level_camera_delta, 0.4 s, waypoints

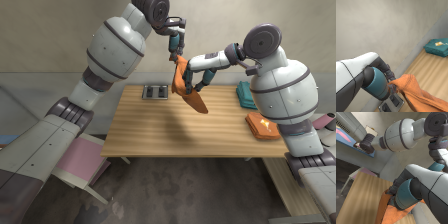R 94 325 416, -20 98 8, -92 -21 34, 0, tips 20 47 154, 32 65 156, 6 62 153. L 36 275 591, 7 99 11, -44 13 -89, 2, tips 20 -49 151, 31 -71 154, 6 -70 153. Base. Head 0 48. Camera 673, 0 74 67, 100 0 0

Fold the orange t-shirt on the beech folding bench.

R543504496498490496500t505531488i497478490m501495497 L534501489497489503498t505478491i499517493m501506497 B500500500
